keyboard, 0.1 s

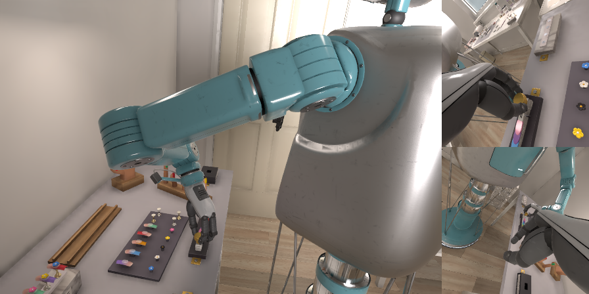R 239 268 993, 0 100 0, -37 0 -93, 10, tips 15 29 124, 15 65 125, 6 43 74. L -22 474 599, 0 100 0, -67 0 74, 18, tips 16 -30 124, 23 -63 125, 6 -62 125. Base. Camera 532, 3 35 94, 100 -7 0

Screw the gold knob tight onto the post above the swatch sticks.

L> e5 x15
